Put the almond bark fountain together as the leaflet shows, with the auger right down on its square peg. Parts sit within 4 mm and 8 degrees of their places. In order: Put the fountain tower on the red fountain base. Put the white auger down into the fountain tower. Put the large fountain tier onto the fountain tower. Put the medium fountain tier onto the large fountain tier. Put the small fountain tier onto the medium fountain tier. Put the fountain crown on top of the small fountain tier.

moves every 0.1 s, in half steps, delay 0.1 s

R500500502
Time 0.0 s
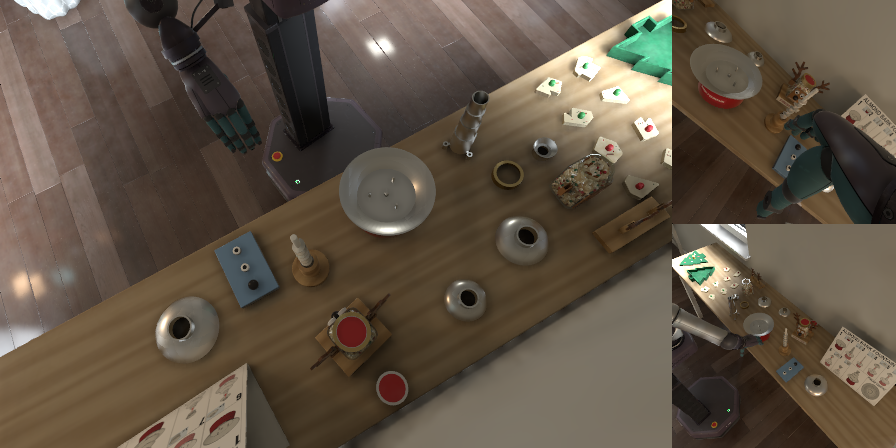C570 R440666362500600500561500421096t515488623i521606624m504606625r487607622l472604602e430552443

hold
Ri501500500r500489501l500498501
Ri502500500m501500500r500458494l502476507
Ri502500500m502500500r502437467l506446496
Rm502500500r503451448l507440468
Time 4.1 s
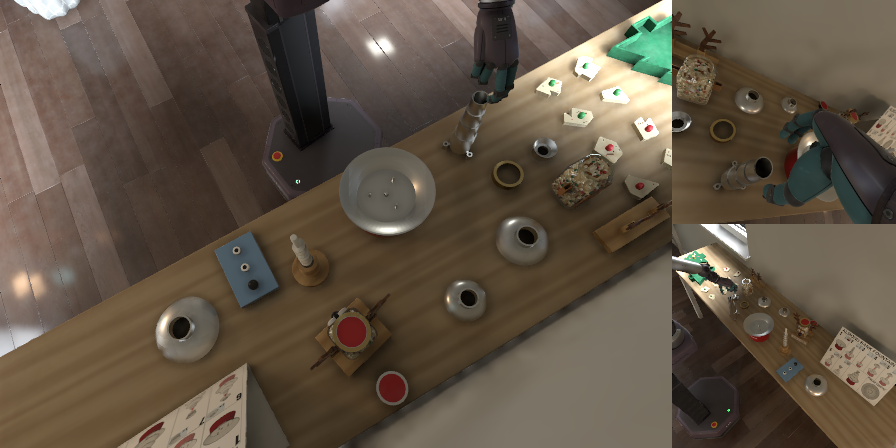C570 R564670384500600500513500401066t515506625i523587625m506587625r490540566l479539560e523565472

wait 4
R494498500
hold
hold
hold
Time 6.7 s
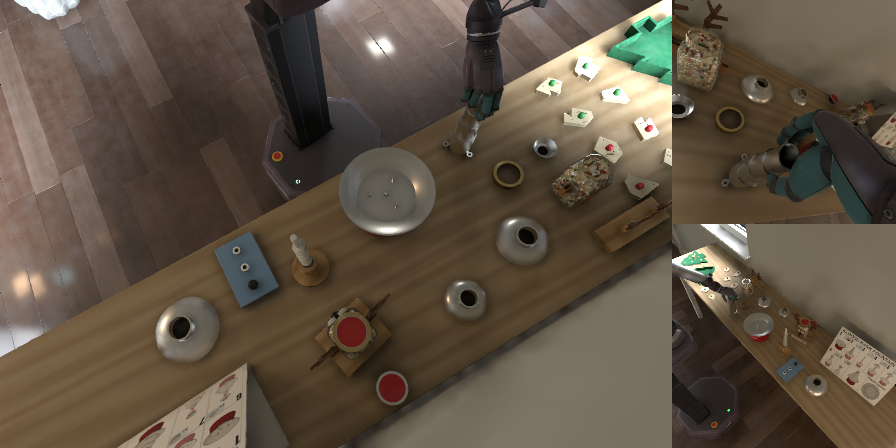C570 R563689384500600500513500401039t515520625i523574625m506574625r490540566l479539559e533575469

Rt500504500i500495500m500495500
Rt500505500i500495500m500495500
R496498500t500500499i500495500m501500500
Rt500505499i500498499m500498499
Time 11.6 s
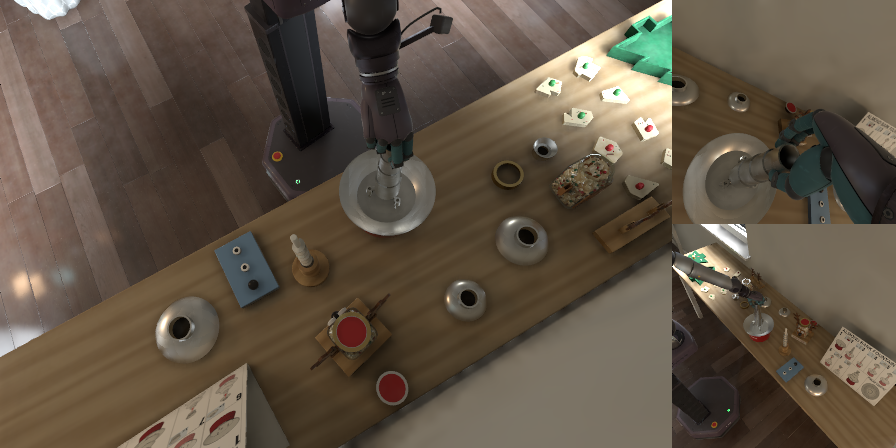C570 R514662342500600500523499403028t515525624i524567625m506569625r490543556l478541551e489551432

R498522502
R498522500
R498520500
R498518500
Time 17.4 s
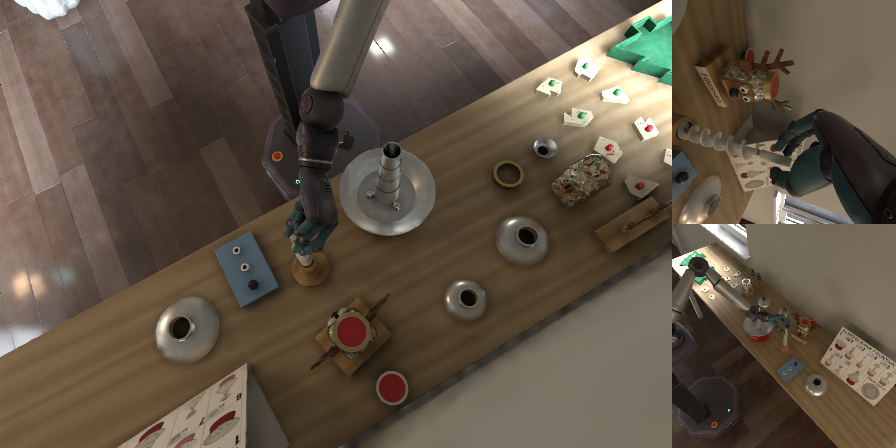C570 R469676304435558450561500421018t515529624i524563626m506563625r490540566l479539560e520588408

Rt500504500i500494500m500495500
Rt500504500i500494500m500495500
Rt500502500i500496500m500495500
Rt500499500i500500499m500495500
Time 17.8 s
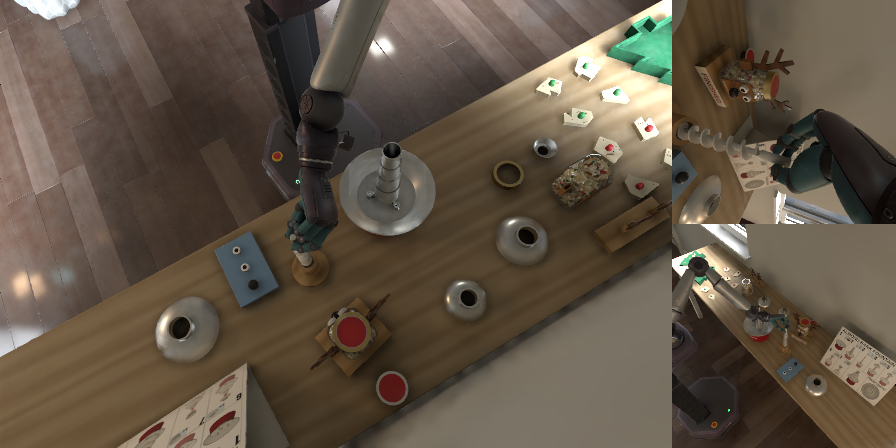C570 R469676304435558450561500421010t515532624i524558626m506557625r490540566l479539560e520588408

Rm500495500
Rt501508498i499495499m500499499
Rt501514496i499492498m500498497r500500497l500500498
Rt501511497i499494499m500499498
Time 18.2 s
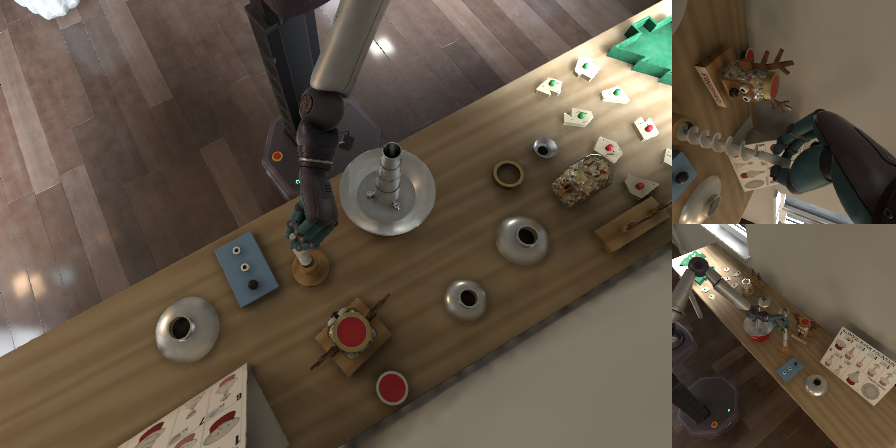C570 R469676304435558450561500421007t515532624i524556626m507554626r490540566l479539559e520588408

Rt501511497i499493498m499497498r500500497l501500497
R498494500r500500497
R498482500i498492497r500500497l501501497
R498468502r500500497
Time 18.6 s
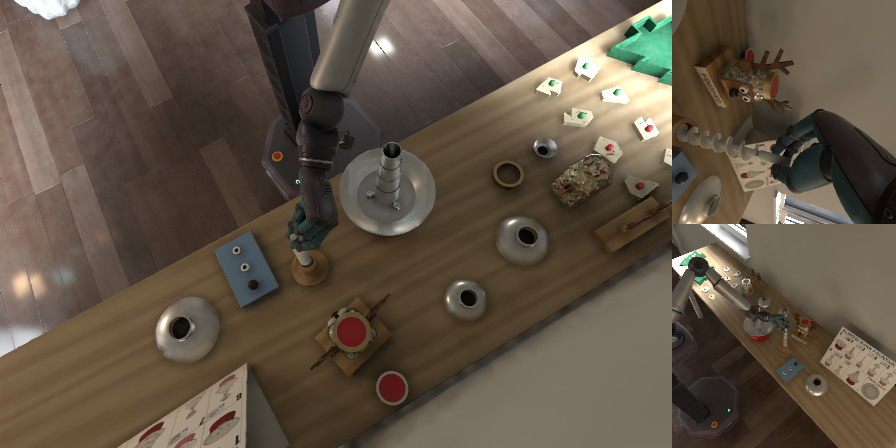C570 R469676304435558450561500421007t515533624i525556626m506554625r490540562l480539556e520587408

R498454502r500500497l500500498
R498444502t501512497l500500498
R498440502i498492497r500501498l500500498
R498438502l500501498
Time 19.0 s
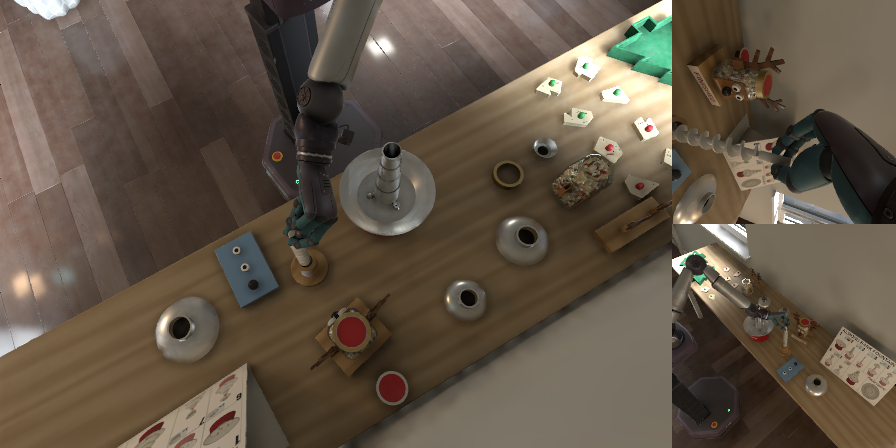C570 R469669304435558450561500421006t515534624i524556626m506554625r491540559l479540553e517581411

R498438502t501512496i498491497m500496499r499501498
R498440500r499501499l500501499
R498446500
R498458500
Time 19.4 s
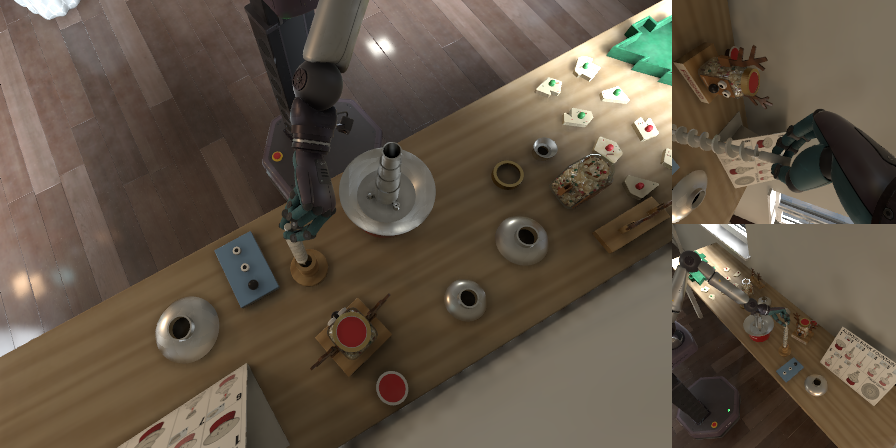C570 R469659304435558450561500421006t515534624i524556626m506554625r490541557l479541551e513573415

R498474502r500501499l500501499
hold
Rt502509498m500497499r500501499
hold
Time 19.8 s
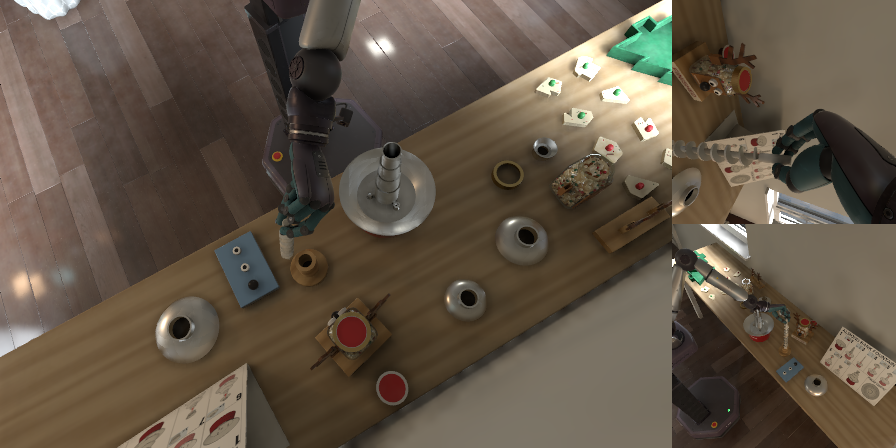C570 R469655304435558450561500421005t514535624i524556626m506554625r490542556l478542551e511571417

hold
hold
hold
R500500502
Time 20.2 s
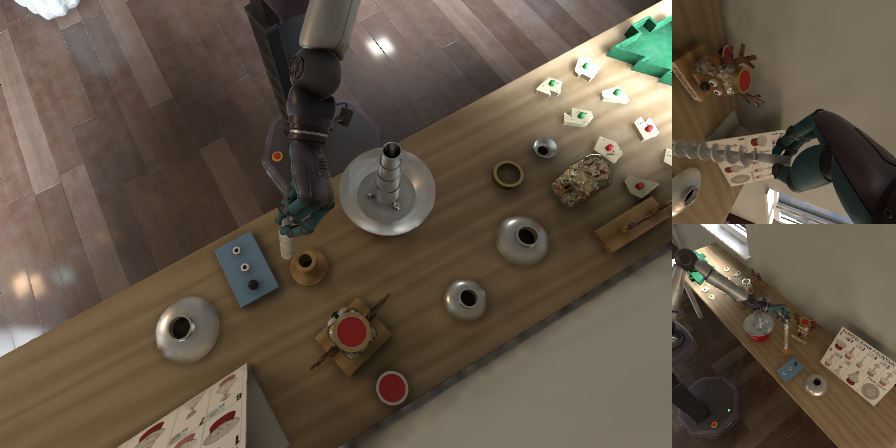C570 R469655304435558450561500421006t514534624i524556626m506554626r490542556l478542551e511571417

hold
hold
hold
R502482506500502500500
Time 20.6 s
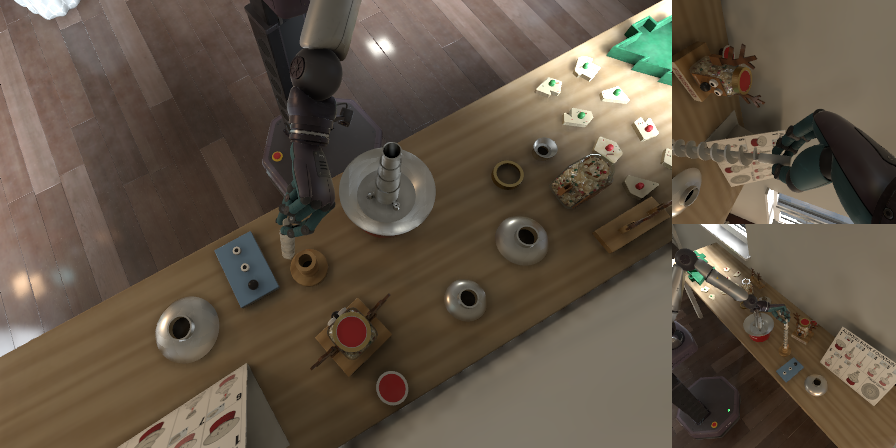C570 R469655304435558450561500421006t514534624i524556626m506554626r490542556l478542551e512571417

R509464510500506500500
R519436517498512498500
R529416525496520498500
R544400536494528496500
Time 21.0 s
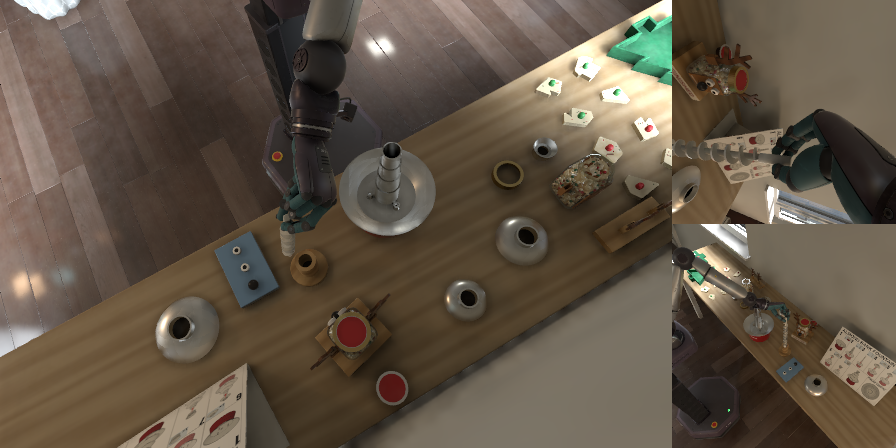C570 R471649306434558452558499418006t514534624i524556626m506554626r490542556l478542551e513568423

R556392545494534494500
R565388551494540494500t503511497i498490497m500497498r500501500
R569388557494544492500t504513496i498490496
R573392558492548492500t504514495i498489495m500496497
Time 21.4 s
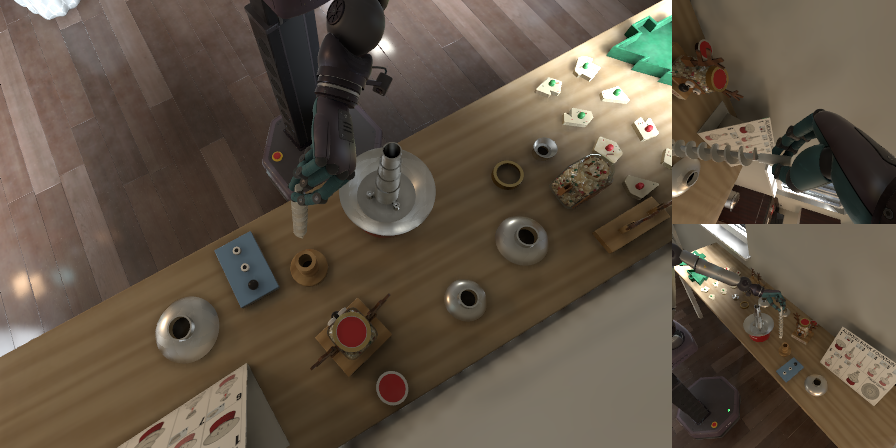C570 R478634312428558462544496410006t514534624i524556626m506554626r490543556l478542550e521568434

R577396560492548492500
R579400564494548492500
R582404566493548490500
R584412570495546490500
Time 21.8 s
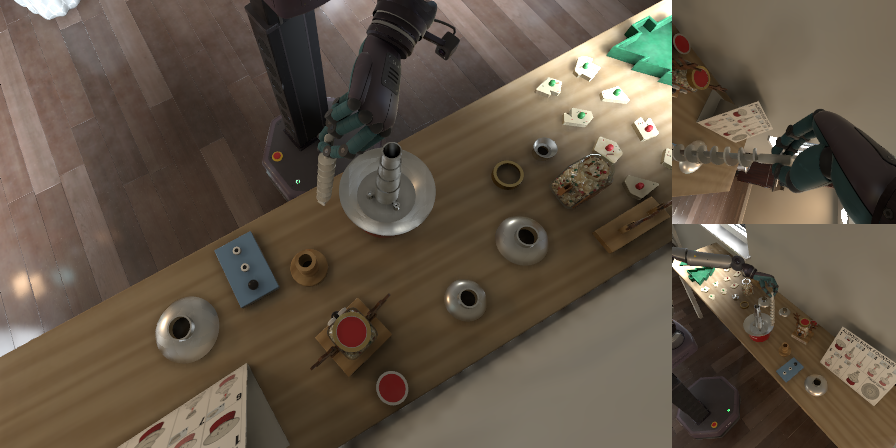C570 R492615323423561481516490402005t514535624i525555626m506554625r490543556l478542550e533575448

R586420572495544490500
R586438572498538492500
R580460568498532494500e525530513
R563490555500524496500t504513496i496488495e522530509
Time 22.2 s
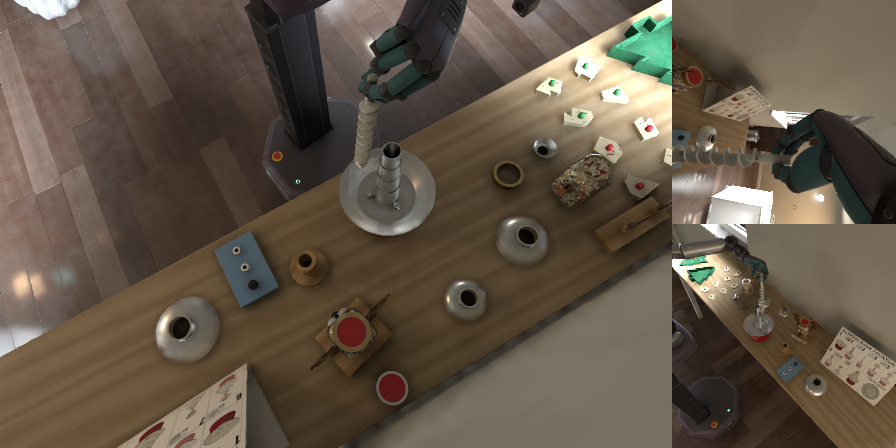C570 R507603335424565497492487401005t514535624i525555626m506554625r490543556l478542550e536579452

R542510538e520528505
R521516521502508500500e512518501
R506510508
hold
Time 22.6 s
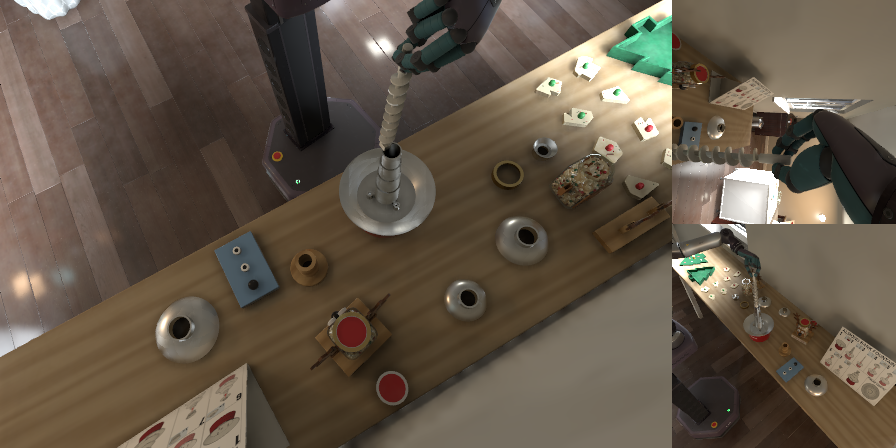C570 R514604341425566504484487402005t515535624i524556626m506553624r490543556l478542550e539582454

hold
hold
hold
Rm500497499
hold
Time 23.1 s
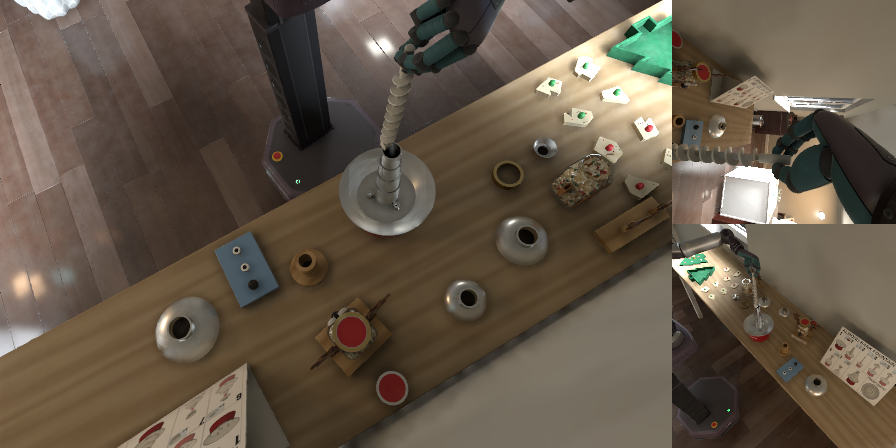C570 R514604341425566504484487402005t514535624i524556626m506553624r490543556l478542550e539582453

R494500498
hold
hold
hold
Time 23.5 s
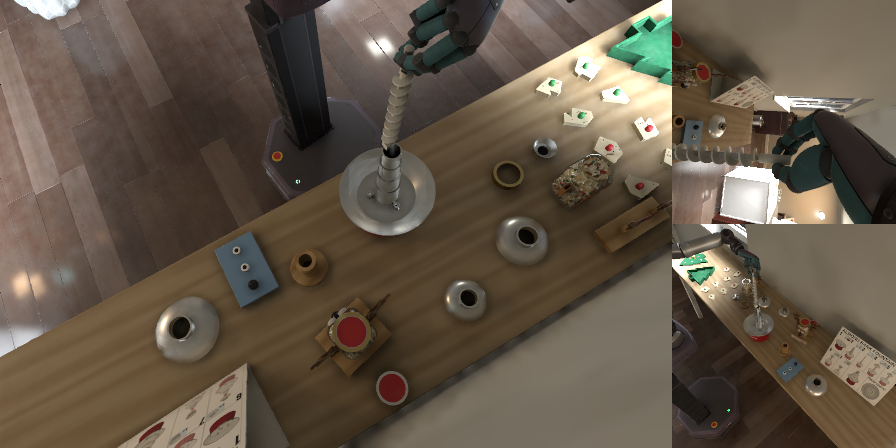C570 R514604341425566504484487402005t515535624i524556626m507554625r490543556l478542550e539582453

hold
R500498498
R504498496
R508498494
R508500494
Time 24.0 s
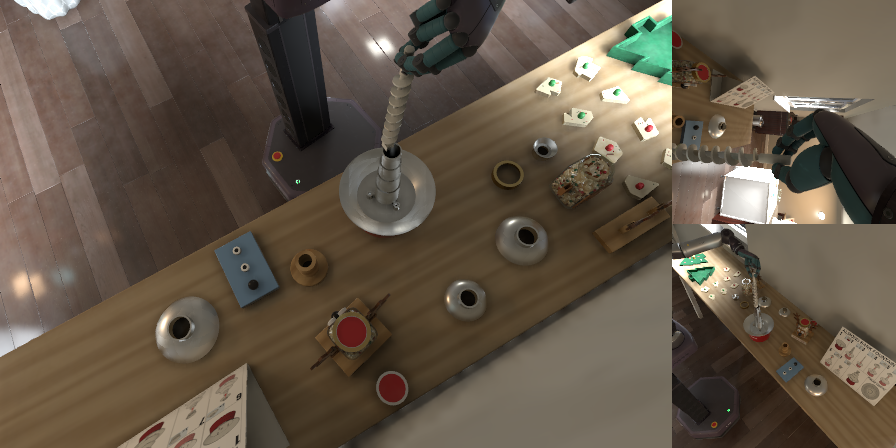C570 R515604341425566504484487402005t515535624i524556626m507554625r490543556l478542550e539583453

R506506496
R502512498t505513496
R498516500
R496516502
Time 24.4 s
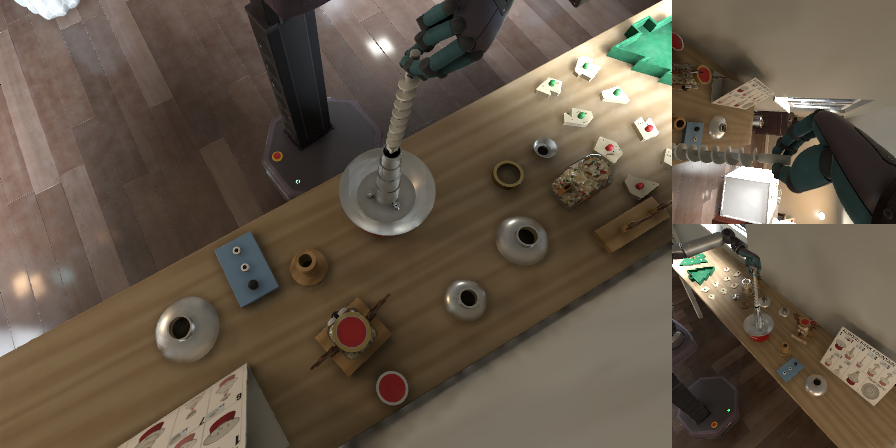C570 R516605340425566504484487402005t515535624i524556626m507553625r490543556l478542550e539584452

hold
hold
R496500500
hold
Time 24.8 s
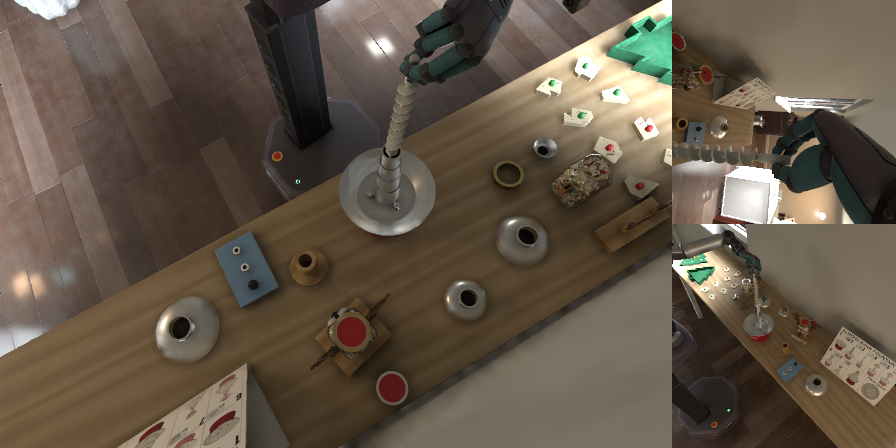C570 R516607340425566504484487402005t515534624i524556626m507553625r490543556l478542550e540584452

hold
R494514502
R494532506
R490556509500500496500
R486572507498500494500
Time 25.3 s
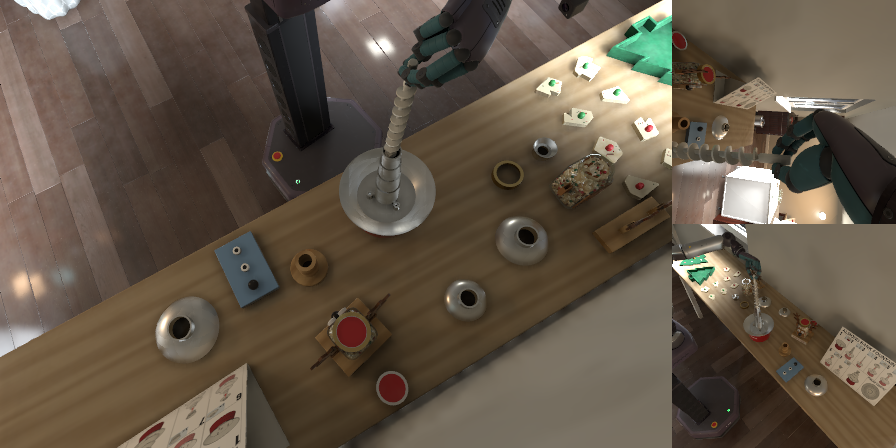C570 R516611341425566504484487402005t515534624i524556626m507553625r490543556l478542550e541585453

R480590505498500492500
R478604505498500492500
R484614505e524544509
R490616505e526554505
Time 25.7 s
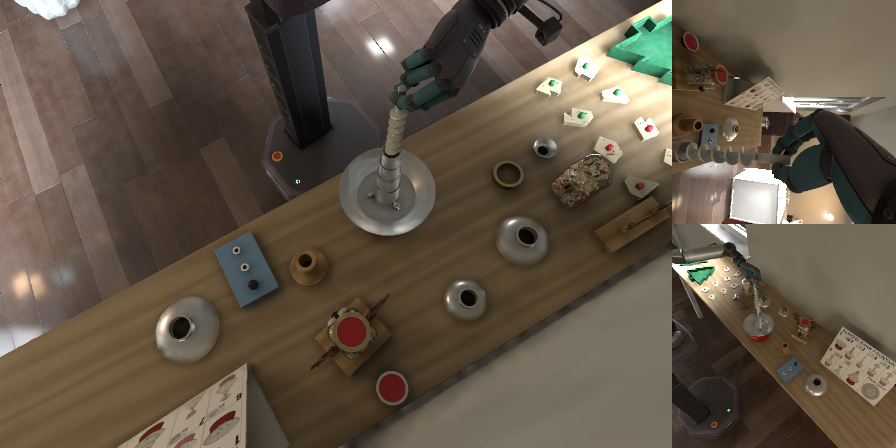C570 R514628341427569503483487402005t515534624i524556626m507553625r490543556l478542550e543590455

R494612502
R496604500
R494590500
R494576500
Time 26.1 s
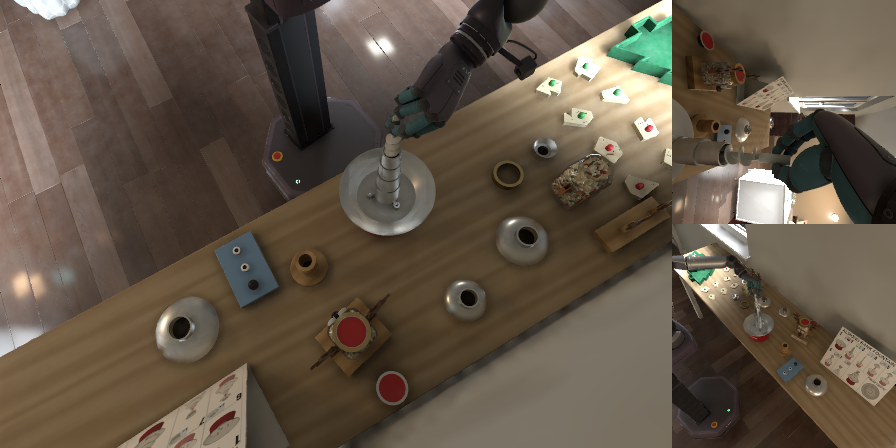C570 R513643342428569503483487402005t515534624i524556626m507553625r490543556l478542550e546597455

R496556500
R496542502
R498530500
R496524500t505512496m499498499
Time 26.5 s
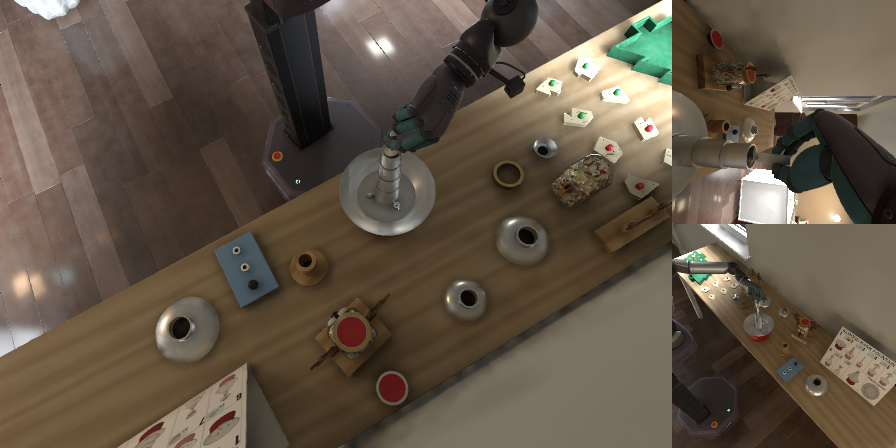C570 R513654342428569503483487402005t515534624i524556626m507553625r490543556l478542550e549603455

R496520500
R496518500
R498514500
hold
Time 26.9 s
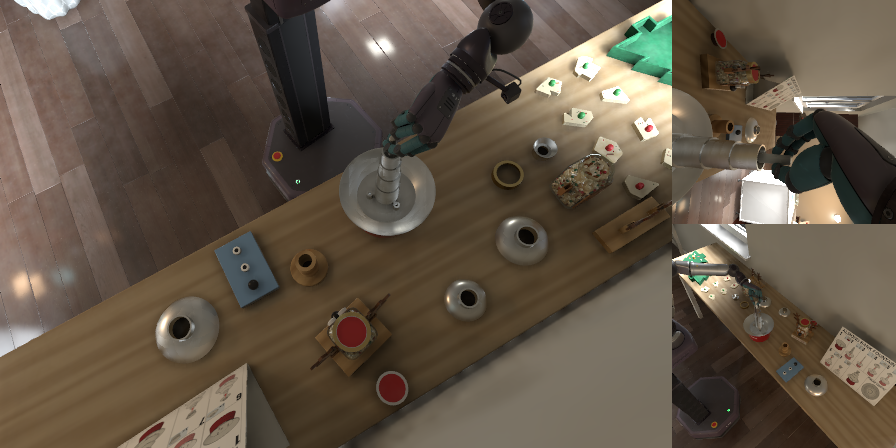C570 R513657342428569503483487402005t515534624i524556626m506553625r490543556l478542550e549604454

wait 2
R496498502
hold
Rt502506499i499494498m500499500
R498498500t499500500i500499500m500500501
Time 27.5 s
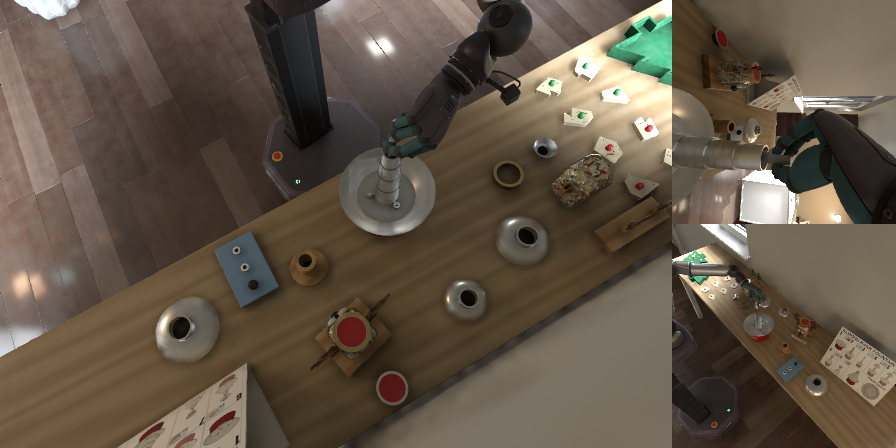C570 R513657342428569503483487402005t515534624i524556626m506553625r490543556l478542550e549604454

R500496500t500498500i500502500m500502500
Rt501496500i500504500m500504500
R506490498t501490500i501514500m500514499r500499502l500499501
R516480497t500479500i499520499m500521500r500500504l501498505
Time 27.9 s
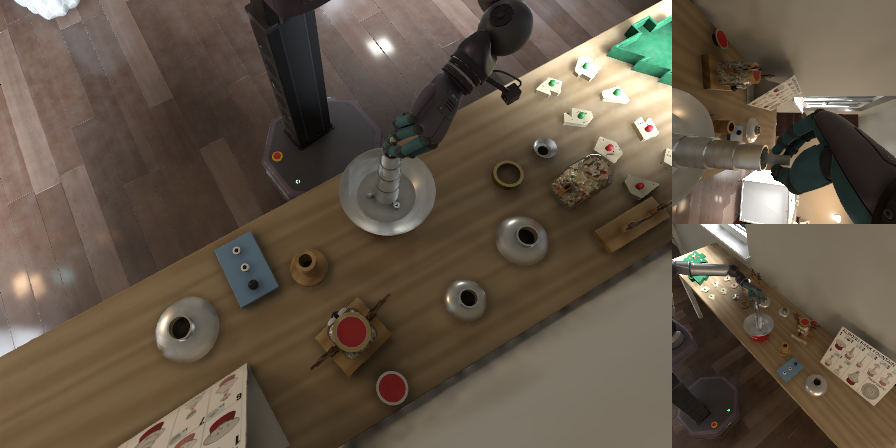C570 R514657342428569503483487402012t515531624i524559626m506557625r490543556l478542550e549604454

R530462490500502498500t500470500i499527500m500533500r500499505l500499504
R539444480498504494500t500479500i499523500r500497505l501498504
R528434457497506488500r500497504l500499504
R498438426497510480500r500498503l501499504
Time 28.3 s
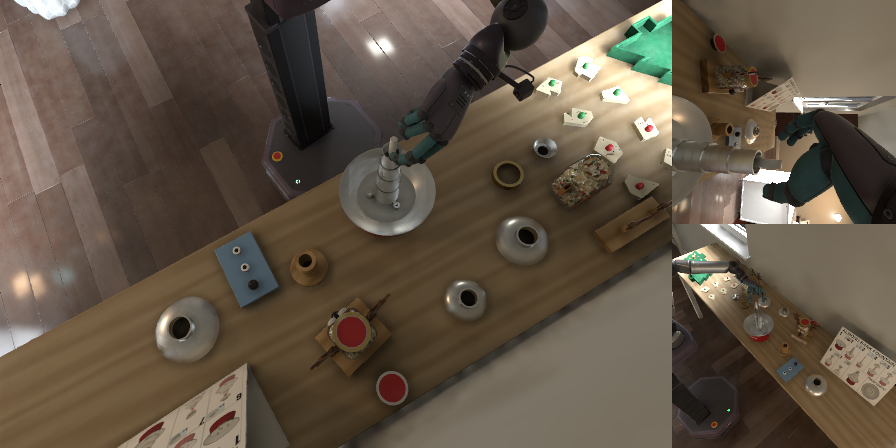C570 R519651340429570504482486403072t515502625i523590626m506590625r490541562l479539556e548601451

R459456402497512474500r500500502
R426482392496516468500r500500502e460474386
R405506397494518464500l500500501
R393522403492518462500r500501501
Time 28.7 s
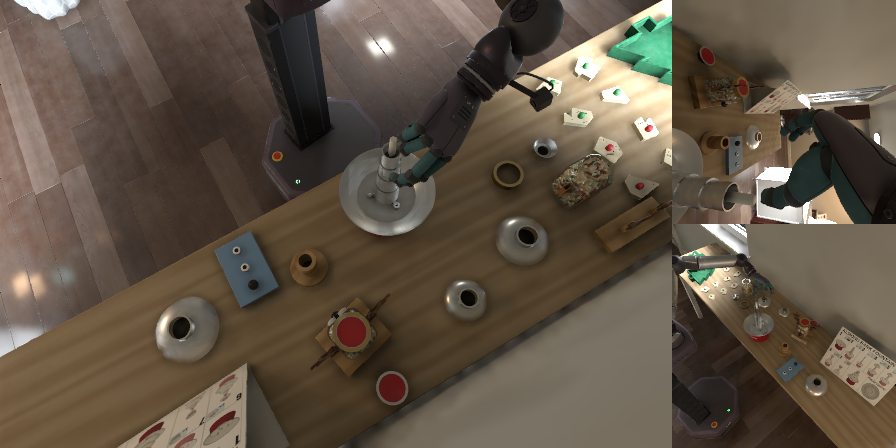C570 R514645324440580507473488405076t515501625i523592626m506592625r490540565l479539559e542597434

R387532412490520460500
R384538420488522459500
R382542428486522459500
R385544436484522459500
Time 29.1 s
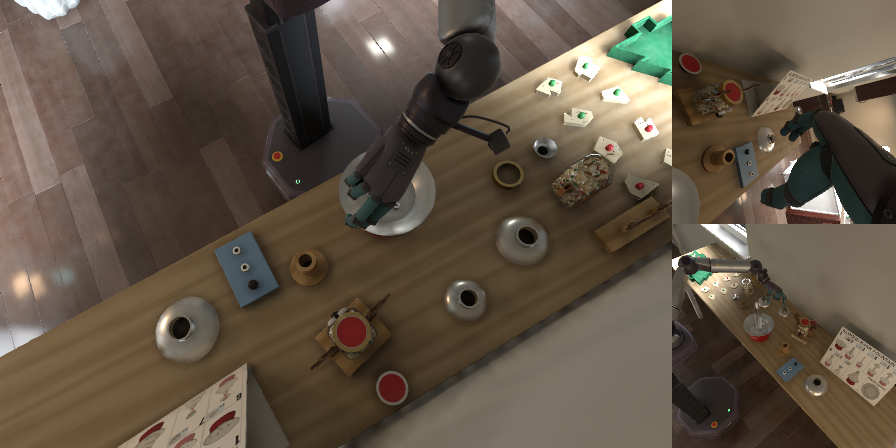C570 R496651310460591509459491409076t515501625i523592626m506592625r490541566l479539560e532593418

R385548444482524461500e438494425
R387548450480524461500e438496431
R390550456480524463500
R390550460478524463500
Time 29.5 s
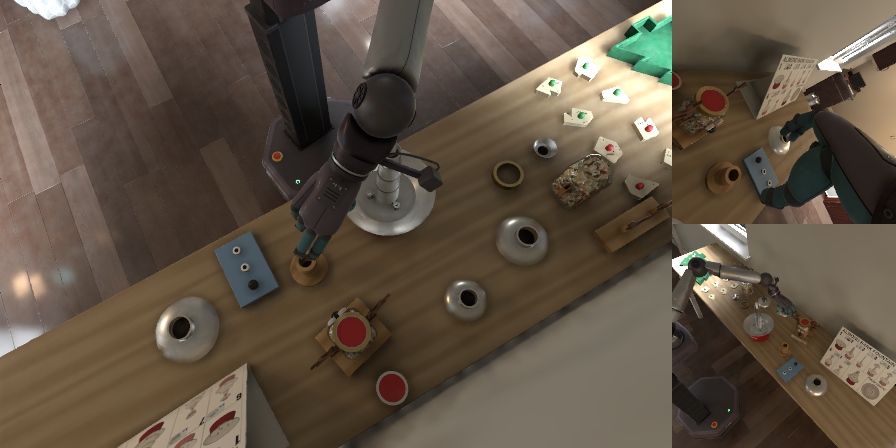C570 R479659300482598503446493416076t515501625i523592626m506592625r490541566l479539560e521592406

R390552466478524465500
R390554470476524465500
R390556474476526467500
R391556478474526467500
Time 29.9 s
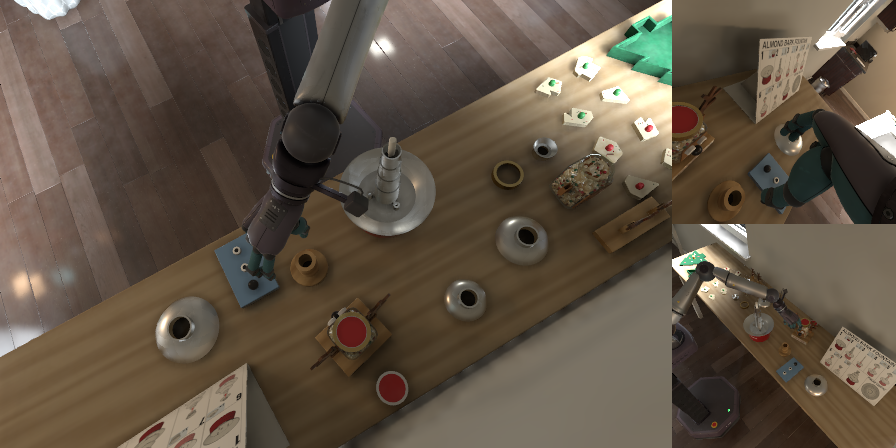C570 R462668294502600492434495425076t515501625i523592626m506592625r490541566l479539560e509590397

R391558480474526469500
R391560484472526471500
R389562486471526473500
R387566490471526473500
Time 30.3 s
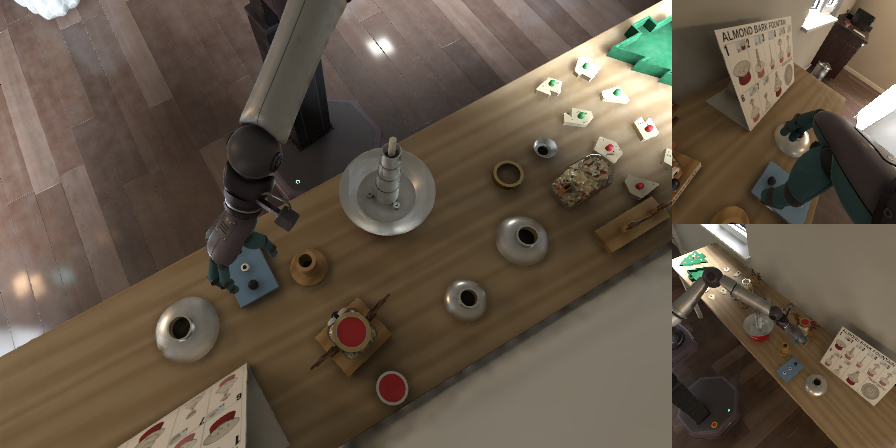C570 R445678290516596476423497436076t515501625i523592626m506592625r490541566l479539560e493590389

R386568494471526475500
R388568496471526477500
R390570498471526479500
R388570498471524481500
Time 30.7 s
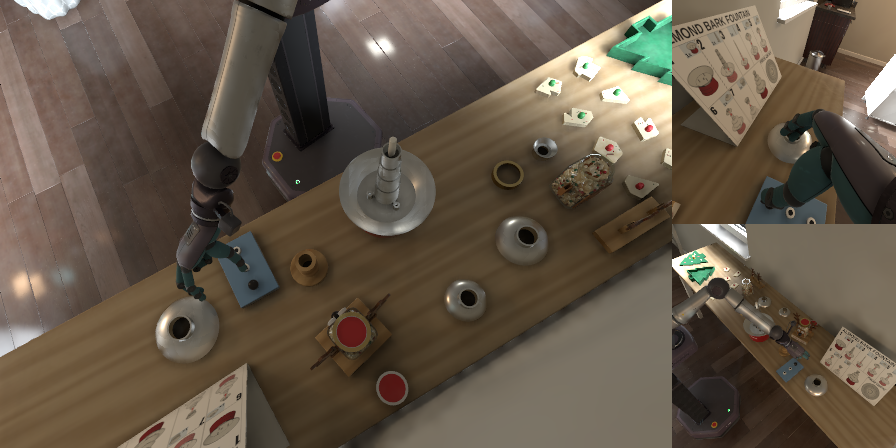C570 R427689287524588458414499449076t515501625i523592626m506592625r490541566l479539560e465589385

R386572498469524482500
R384570494469522484500
R385572492469522486500
R393572487471518489500
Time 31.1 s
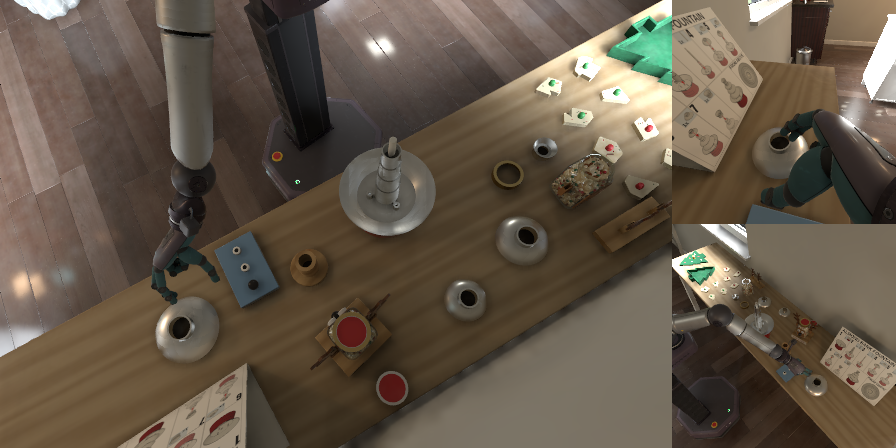C570 R410700286525579444409500459076t515501625i523592626m506592625r490541566l479539560e436596387

R407568485476516491500
R431556482482512493500
R455542482
R477524487494504498500
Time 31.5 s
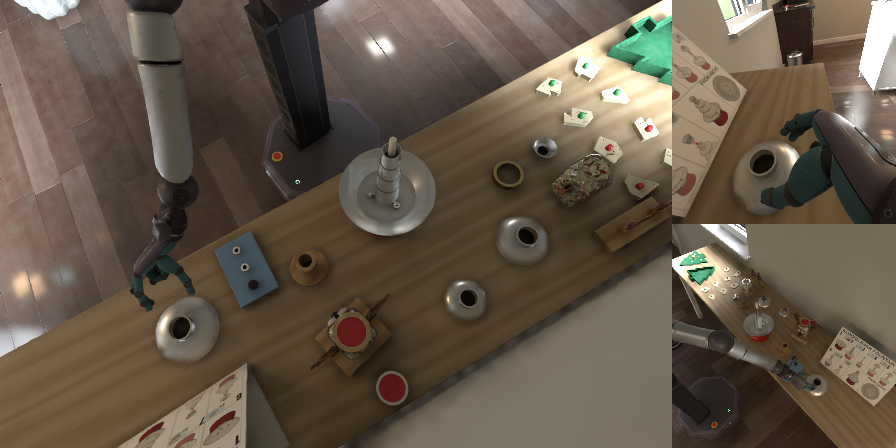C570 R394711283523569431405500468076t515501625i523592626m506592625r490541566l479539560e418615391

hold
hold
hold
hold
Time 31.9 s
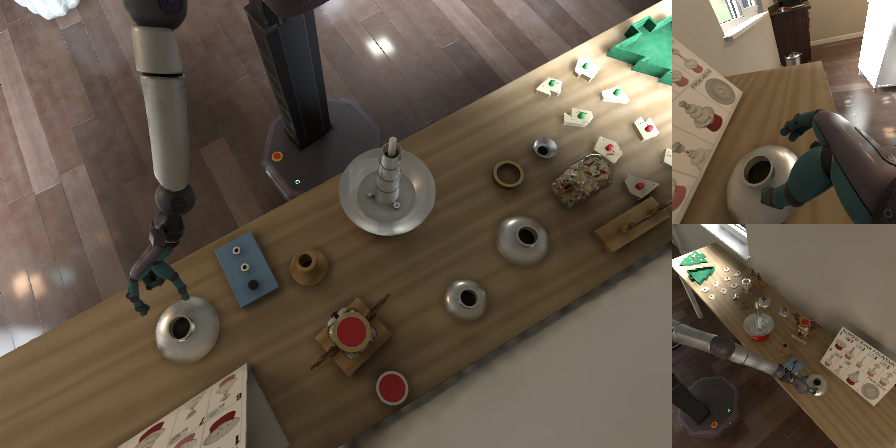C570 R391714281522567429405500470076t515501625i523592626m506592625r490541566l479539560e417620390

hold
hold
R504498504
R506496504
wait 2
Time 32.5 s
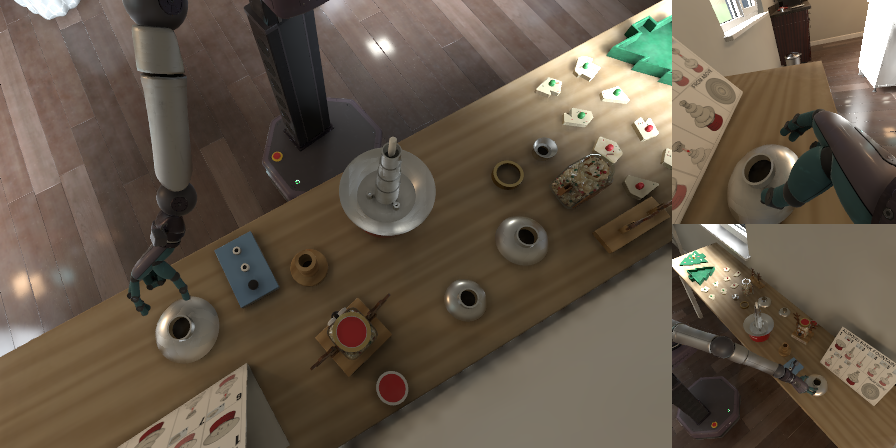C570 R392714281522567429405500470076t515501625i523592626m506592625r490541566l479539560e417620390

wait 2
Rt500499500i500501500m500497500
Rt500496500i497506500m499482494
Rt500491500i494510499m499459475
Rt500489499i493510498m500458460
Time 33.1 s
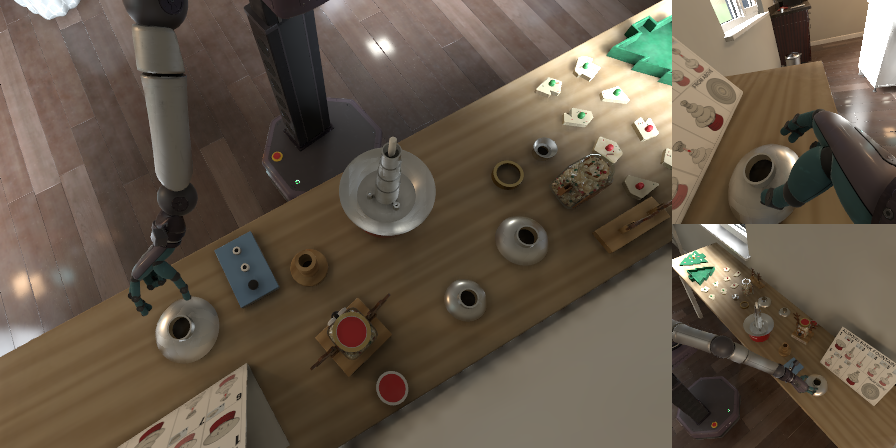C570 R392714281522567429405500470074t515498625i522597626m505579621r490541566l479539560e417620390

Rt500492498i495507498m502474459
Rm501492475
hold
Rm500500497
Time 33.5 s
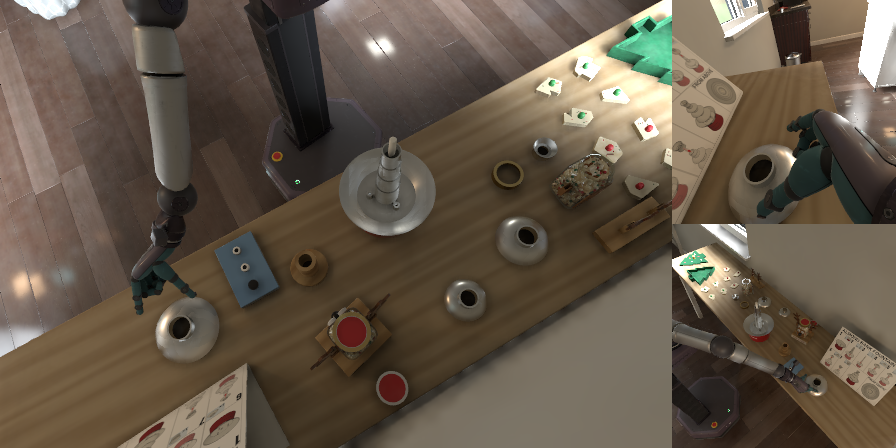C570 R392714281522567429405500470071t515488623i515606624m506544576r490541566l479539560e417620390

R500500502t500506501i500496501
R504506496t500515502i500488502
R507516486i500488501
R511528473i499488500
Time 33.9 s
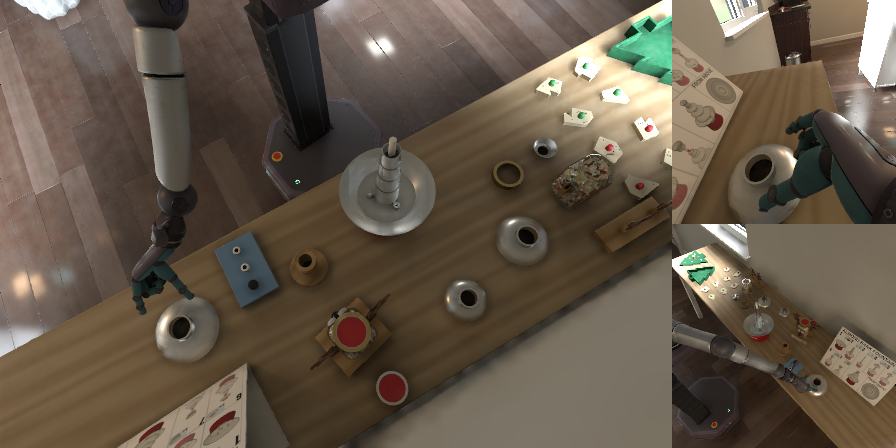C570 R392715280522567429405500470054t515500624i515595625m506544575r490541566l479539560e418621390

R514536463i499495500
R516542459i500497500
R516540457t500493499i501497500
R512536463t500499500i501492500m500500498r500500499l500501499
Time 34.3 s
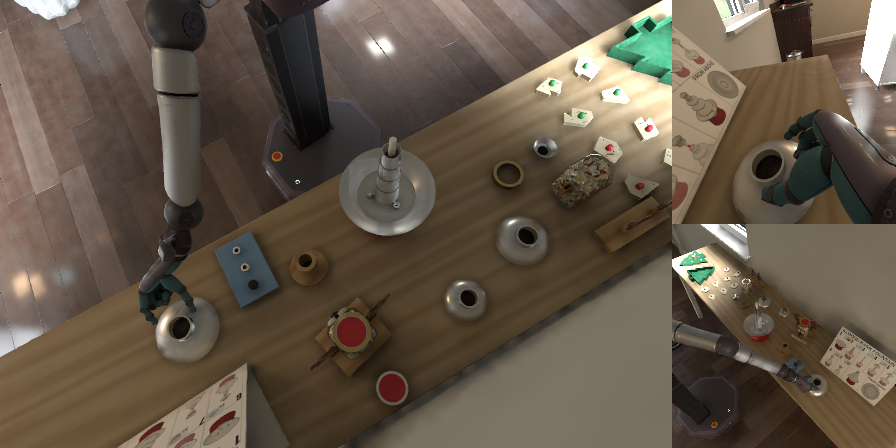C570 R394721275523567429405500470048t515504625i515589625m506544575r490541566l479539560e423628386

R512528469t500502499i500499500m500500499r500499500l500501500
R509518482t500502499i500502500r500500501
Rt500502499m500500501r500500501l500500501
Rt500502500
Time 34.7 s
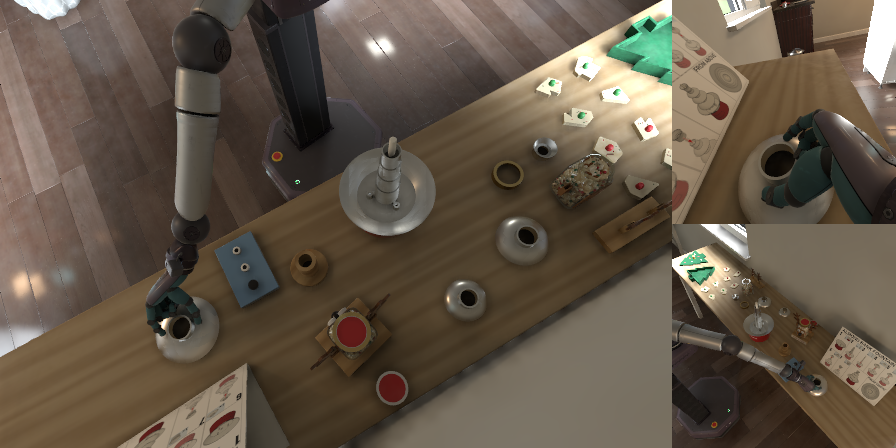C570 R395726270523567429405500470047t515503624i515587625m506544573r490540566l478540559e430638383

R502498502
hold
hold
hold
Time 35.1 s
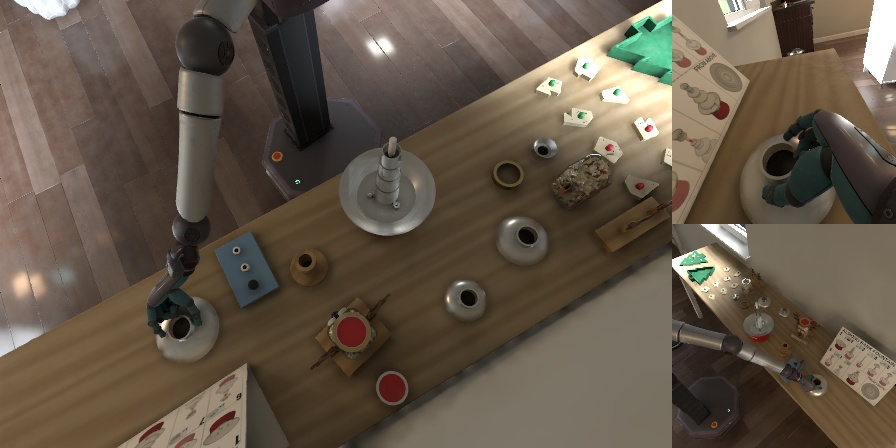C570 R396726269522567429405500470045t515505624i515588625m506544574r490540566l478539560e431639383

Rt500505500i500494500
hold
Ri500494500
Rt500504500i500495500
Rt500504500i500495500
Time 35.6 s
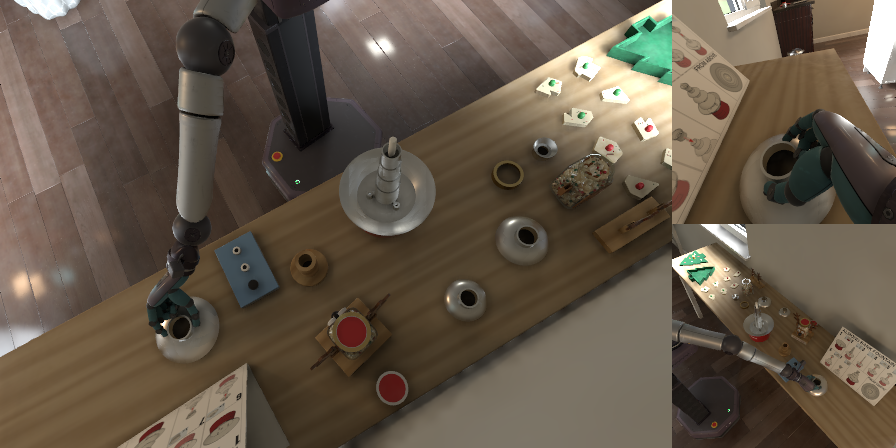C570 R396726269522567429405500470037t515510624i516581625m506544574r490540566l478539560e431639383

Rt500504500i500499500
Rt500502500i500498500
Rt500510499i500489499m500500498r500500498l501500498
Rt501518498i501481497m500500497r500500497
Rt501521497i502478496m500500497l501500497
R500492504t502523496i503477495m500500497r500500497
R500478504m500500497r500500497l500500497
